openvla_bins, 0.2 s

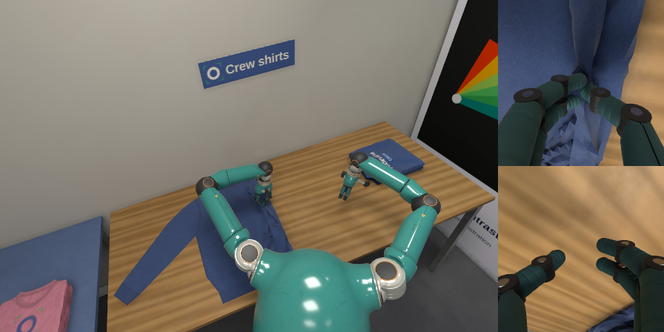R 470 133 1346, -1 69 73, -50 62 -60, 33, tips 0 -26 145, 12 24 147, -12 24 146. L 71 192 1431, -2 77 64, 94 -20 27, 0, tips 0 7 147, 12 -2 146, -12 -5 148. Base. Camera 1185, -11 -73 -67

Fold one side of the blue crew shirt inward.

128 128 128 128 128 128 65 128 128 128 128 128 128 128 128 128 124 130 128 130 133 122 0 128 128 128 128 128 128 128 128 128 128 128 128
